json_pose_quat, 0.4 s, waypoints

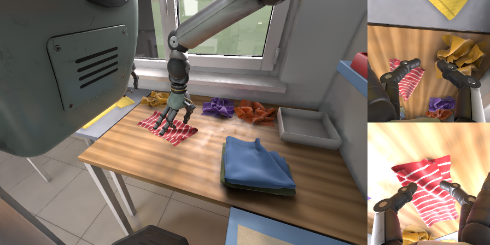R 440 -54 75, -2 4 -100, -83 55 4, 39, tips 0 -29 145, 23 100 132, 0 27 147, -23 102 130. L 607 272 126, 0 -11 -99, 100 -2 0, 28, tips 0 24 145, 23 -102 129, 0 -22 146, -23 -103 129. Base. Camera -86 -279 482, 76 30 -58, 33 -94 -5
{"right": {"position": [0.440, -0.054, 0.075], "rotation": [0.001, -0.472, 0.881, 0.023], "gripper": 0.039, "thumb": [0.000, -0.029, 0.145], "index": [0.023, 0.100, 0.132], "middle": [0.000, 0.027, 0.147], "ring": [-0.023, 0.102, 0.130]}, "left": {"position": [0.607, 0.272, 0.126], "rotation": [0.039, 0.713, 0.699, -0.037], "gripper": 0.028, "thumb": [0.000, 0.024, 0.145], "index": [0.023, -0.102, 0.129], "middle": [0.000, -0.022, 0.146], "ring": [-0.023, -0.103, 0.129]}, "base": [0.000, 0.000, 0.000]}

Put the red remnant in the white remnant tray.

{"right": {"position": [0.459, -0.019, 0.088], "rotation": [0.003, -0.246, 0.969, -0.008], "gripper": 0.040, "index": [0.023, 0.103, 0.129], "middle": [0.000, 0.028, 0.147], "ring": [-0.023, 0.103, 0.130]}, "left": {"position": [0.607, 0.273, 0.126]}}
